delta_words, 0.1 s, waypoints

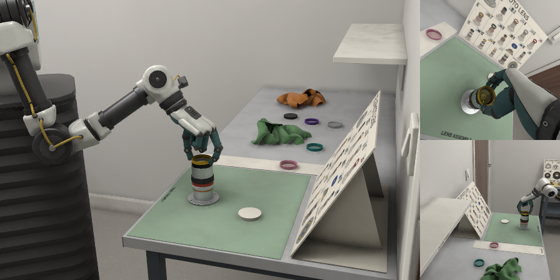R -37 483 1192, 0 100 1, 92 1 -39, 45, tips 14 16 124, 25 75 126, 6 75 125, -10 43 56, -22 42 51. Base. Camera 604, -1 34 94, 100 3 0

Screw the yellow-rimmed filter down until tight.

R away 1 tipnear 1 cw 39 close 14t506528494i498486497m500486496r500500500l500500500 B500501500
